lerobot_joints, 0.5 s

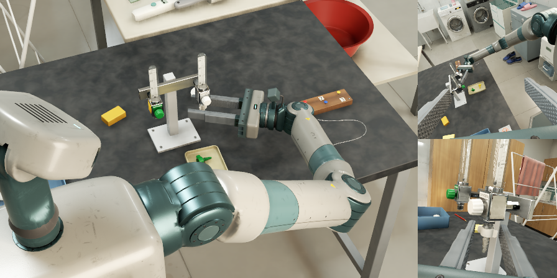R joints 6 55 -6 71 -28 67 -102, 594 -475 139, 58 81 1, 81 -58 0, 42. L joints 83 33 -33 106 -54 87 -24, 468 60 584, -21 -83 -52, -95 31 -11, 128. Torso joints 749. Camera -565 27 1329, 63 -29 -72, -43 -90 -1
{"right_j1.pos": 5.7, "right_j2.pos": 54.8, "right_j3.pos": -6.4, "right_j4.pos": 70.7, "right_j5.pos": -28.4, "right_j6.pos": 67.3, "right_j7.pos": -101.9, "right_grip.pos": 32, "left_j1.pos": 83.0, "left_j2.pos": 33.5, "left_j3.pos": -32.7, "left_j4.pos": 106.4, "left_j5.pos": -53.9, "left_j6.pos": 87.3, "left_j7.pos": -24.0, "left_grip.pos": 100, "t1.pos": 748.8}

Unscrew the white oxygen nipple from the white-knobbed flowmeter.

{"right_j1.pos": 19.7, "right_j2.pos": 51.7, "right_j3.pos": -11.5, "right_j4.pos": 55.6, "right_j5.pos": -36.0, "right_j6.pos": 88.6, "right_j7.pos": -100.5, "right_grip.pos": 32, "left_j1.pos": 83.0, "left_j2.pos": 33.5, "left_j3.pos": -32.6, "left_j4.pos": 106.7, "left_j5.pos": -53.8, "left_j6.pos": 87.1, "left_j7.pos": -23.9, "left_grip.pos": 100, "t1.pos": 749.7}
